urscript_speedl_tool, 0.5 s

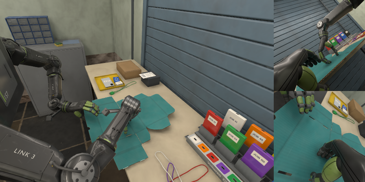R -55 571 527, 3 99 -12, -28 12 95, 49, tips 15 13 124, 21 76 124, 4 79 125, -12 81 122, -27 83 109. L -231 556 583, 77 63 -12, -62 78 10, 65, tips 15 -5 124, 21 -85 126, 4 -86 125, -12 -86 122, -27 -88 109. Base. Camera 592, 1 55 84, 100 -2 0

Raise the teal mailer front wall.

speedl(in_tool([0.000, 0.000, 0.006, 0.00, 0.00, 0.00]), a=5) # right
rq_move(108) # right
set_thumb([0.000, 0.000, 0.000]) # right
set_index([0.000, 0.009, 0.001]) # right
set_middle([0.000, 0.003, 0.002]) # right
set_ring([0.000, 0.000, 0.000]) # right
set_little([0.000, 0.000, 0.000]) # right
speedl(in_tool([-0.029, -0.121, 0.022, -0.48, -0.26, -0.28]), a=5) # left
rq_move(103) # left
set_thumb([0.001, -0.006, 0.001]) # left
set_index([0.000, 0.000, 0.000]) # left
set_middle([0.000, 0.000, 0.000]) # left
set_ring([0.000, 0.000, 0.000]) # left
set_little([0.000, 0.000, 0.000]) # left
set_base([0.000, 0.000, 0.000])
